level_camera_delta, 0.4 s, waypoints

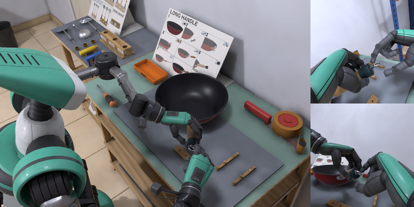R 57 796 606, -3 49 87, 55 -72 42, 18, tips 15 24 124, 15 70 126, 7 44 74, -10 40 66, -22 39 60. L 61 803 660, 41 85 -32, -91 42 -3, 22, tips 15 -28 124, 21 -65 125, 5 -64 125, -12 -64 122, -27 -63 109. Base. Camera 952, -5 68 73, 100 8 0

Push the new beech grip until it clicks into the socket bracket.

R497509498500500500501t500499500i500499499m500500500r500500500l500500500 L500499500500499501486t506457478i499522492m500513495r501508497l500502499 B500500500
